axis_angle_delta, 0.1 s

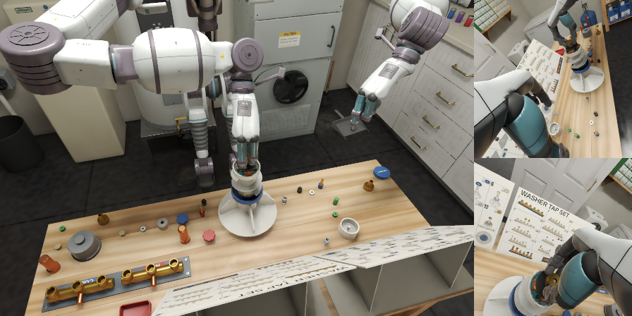R 555 6 290, 0 0 -100, 95 -30 0, 21, tips 22 37 153, 34 75 154, 9 80 155. L 527 360 331, 0 0 -100, -53 85 0, 56, tips 21 -6 153, 21 -110 155, 9 -54 92. Camera 1079 -138 835, -68 15 -72, 23 97 -2

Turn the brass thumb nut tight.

right position: -0.1 -0.1 -0.1; rotation: 0.00 0.00 1.00 10.2; gripper: 2.1; thumb: 0.0 0.0 0.0; index: 0.0 0.1 -0.1; middle: 0.0 0.0 0.0
left position: 0.0 0.0 0.0; gripper: 5.6; thumb: 0.0 0.0 0.0; index: 0.0 0.0 0.0; middle: 0.0 0.0 0.0
